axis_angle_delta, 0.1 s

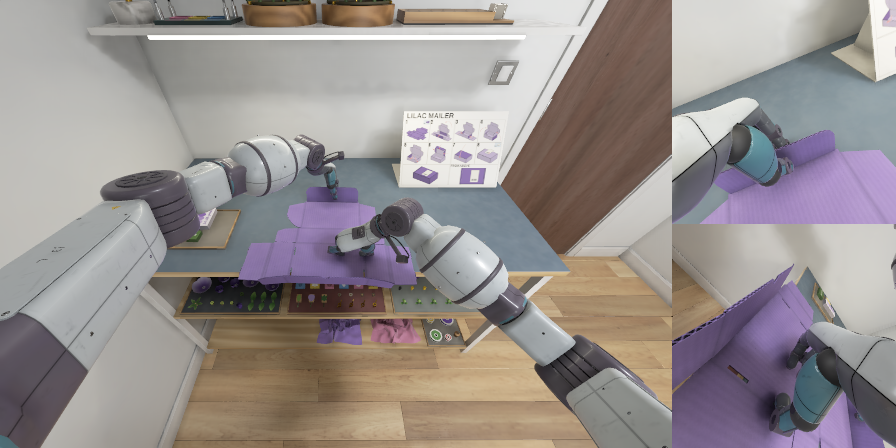R 684 -48 823, 32 0 -95, 2 100 0, 27, tips 23 24 133, 25 88 133, 9 54 93. L 959 7 856, -16 -25 -95, -99 4 16, 0, tips 22 -46 152, 32 -64 155, 6 -64 153. Base. Head 0 45. Camera 194 0 1448, 71 0 -70, 0 -100 0

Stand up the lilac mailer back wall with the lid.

right position: 0.0 0.5 -1.7; rotation: -0.48 0.13 -0.87 1.1; gripper: 2.9; thumb: 0.2 -0.1 0.1; index: -0.1 0.5 0.3; middle: 0.0 0.0 0.0
left position: -0.1 -0.1 0.7; rotation: 0.00 -0.71 -0.71 0.7; gripper: 0.0; thumb: 0.2 -2.8 -1.2; index: -0.3 2.1 -1.0; middle: 0.0 0.7 -0.3
base: 0.0 0.0 0.0
head: -0.1 0.0
